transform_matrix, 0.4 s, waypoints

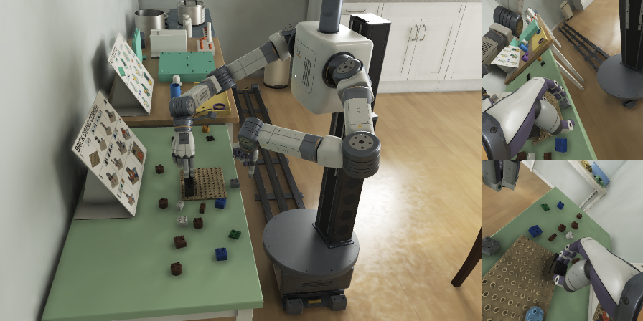R 583 116 81, -1 0 -100, 21 98 0, 26, tips 15 25 124, 23 66 125, 6 66 125, -10 42 56, -22 42 51. L 395 201 113, 0 0 -100, 17 99 0, 53, tips 15 -13 124, 23 -81 125, 6 -81 125, -10 -40 66, -21 -39 59. Base. Camera 807 1355 918, -27 -80 -53, -95 30 3
right matrix: -0.978 0.207 -0.013 0.583 0.207 0.978 0.002 0.116 0.013 0.000 -1.000 0.081; gripper: 0.026; thumb: 0.015 0.025 0.124; index: 0.023 0.066 0.125; middle: 0.006 0.066 0.125; ring: -0.010 0.042 0.056; little: -0.022 0.042 0.051
left matrix: -0.986 0.166 0.000 0.395 0.166 0.986 0.002 0.201 0.000 0.002 -1.000 0.113; gripper: 0.053; thumb: 0.015 -0.013 0.124; index: 0.023 -0.081 0.125; middle: 0.006 -0.081 0.125; ring: -0.010 -0.040 0.066; little: -0.021 -0.039 0.059
base: 0.000 0.000 0.000

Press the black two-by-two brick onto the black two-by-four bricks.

right matrix: -0.978 0.209 -0.008 0.585 0.209 0.978 0.005 0.119 0.009 0.003 -1.000 0.077; gripper: 0.011; thumb: 0.018 0.050 0.116; index: 0.022 0.053 0.121; middle: 0.006 0.056 0.121; ring: -0.011 0.042 0.056; little: -0.021 0.042 0.051
left matrix: -0.986 0.166 0.000 0.395 0.166 0.986 0.003 0.200 0.001 0.003 -1.000 0.113; ring: -0.010 -0.040 0.065
